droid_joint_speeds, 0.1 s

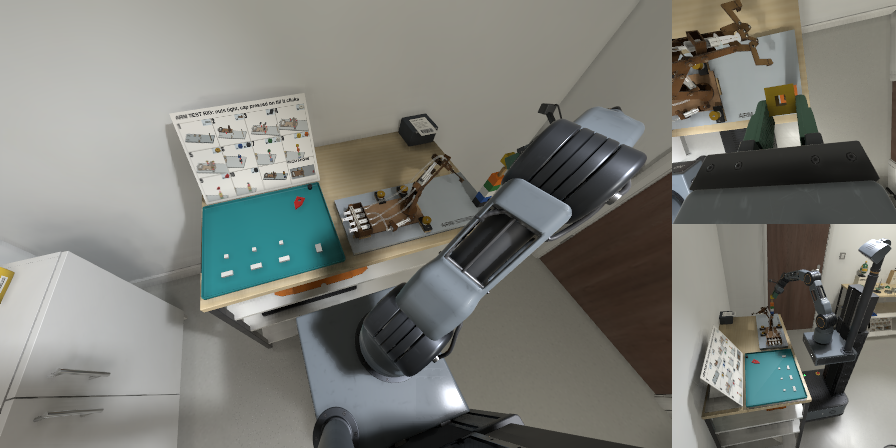R joints 68 33 79 34 60 -82, 356 -489 227, 52 -1 -85, -1 -100 0, 29. Torso joints 466. Base. Camera 8 144 682, 54 -17 -82, -30 -95 0

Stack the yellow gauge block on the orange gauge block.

[0.00, 0.00, -0.01, 0.00, 0.01, 0.01, 1.00, 0.000, 0.000, 0.000, 0.00]
